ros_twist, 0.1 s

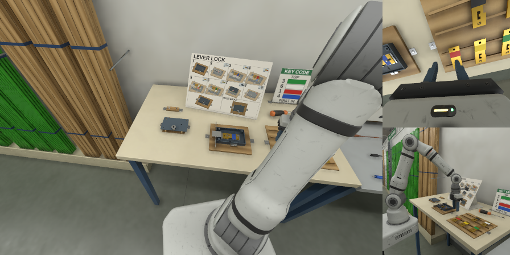R 339 -328 966, 0 0 -100, -46 -89 0, 42. Base. Camera 1 137 1506, 66 -11 -75, -16 -99 0

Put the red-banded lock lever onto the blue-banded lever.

twist: {linear: {x: -0.035, y: -0.063, z: -0.063}, angular: {x: -0.01, y: -0.02, z: 0.47}}
gripper: {position: 0.042}
cmd_vel: {linear: {x: 0.000, y: 0.000}, angular: {z: 0.00}}
